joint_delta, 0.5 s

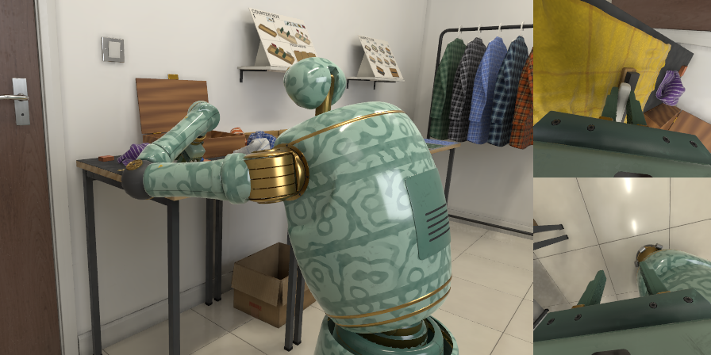R joints 9 83 -59 141 33 -68 7, 233 -320 466, 0 1 -100, -100 -1 0, 60. L joints 106 26 -59 109 95 -132 22, 686 109 839, 64 0 -77, 77 0 64, 15. Torso joints 38. Base. Camera -356 868 1094, 64 -73 -22, -75 -67 4

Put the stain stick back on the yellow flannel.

L473497509503473503489494 B500500500
